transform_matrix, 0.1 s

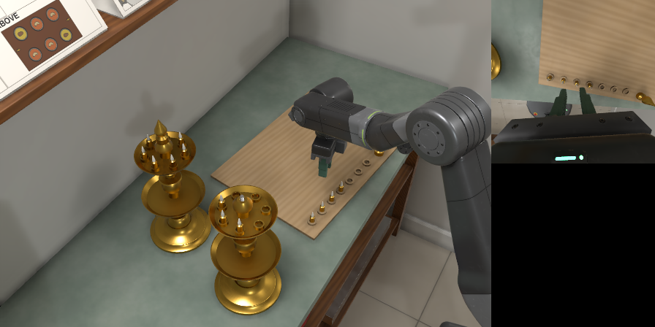R 505 -375 941, 0 0 -100, -7 -100 0, 25. Base. Camera 346 550 1912, 26 -65 -72, -94 -34 -4
matrix: 0.998 -0.067 -0.001 0.505 -0.067 -0.998 0.003 -0.375 -0.001 -0.003 -1.000 0.941; gripper: 0.025
base: 0.000 0.000 0.000

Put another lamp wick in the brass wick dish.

matrix: 0.991 -0.133 -0.001 0.481 -0.133 -0.991 0.001 -0.407 -0.001 -0.001 -1.000 0.915; gripper: 0.026
